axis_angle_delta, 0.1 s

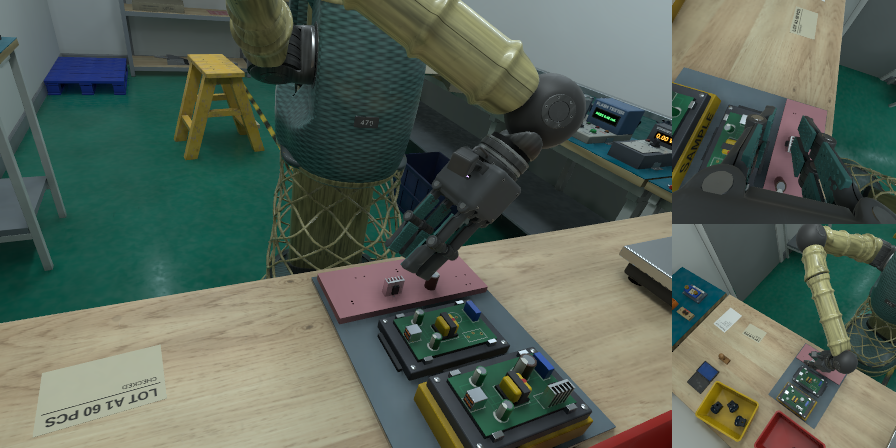R 734 -48 118, 14 -56 -81, -97 -23 -1, 32. Camera 1141 -246 441, -81 17 -56, 14 98 11

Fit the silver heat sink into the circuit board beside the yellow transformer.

position: -2.0 -1.1 -2.0; rotation: -0.36 0.79 -0.50 0.6
